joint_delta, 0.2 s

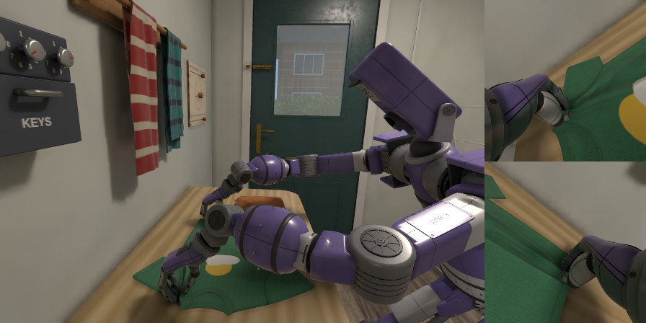R joints 106 31 -74 64 52 -59 37, 722 -187 15, 1 0 -100, 100 0 1, 1, tips 16 42 121, 21 57 124, 4 60 124, -12 58 122. L joints 105 30 -71 64 51 -60 36, 724 188 15, 1 0 -100, -100 0 -1, 2, tips 16 -41 122, 21 -57 124, 4 -61 124, -12 -58 122. Torso joints 338. Base. Camera 549 709 449, 7 -97 -21, -100 -7 2

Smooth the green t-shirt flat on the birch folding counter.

R498504500507499499503499t502516493i499490496m500495498r500499500 L498503500506499498503498t502483492i499511495m500507498r500502500 B500500500
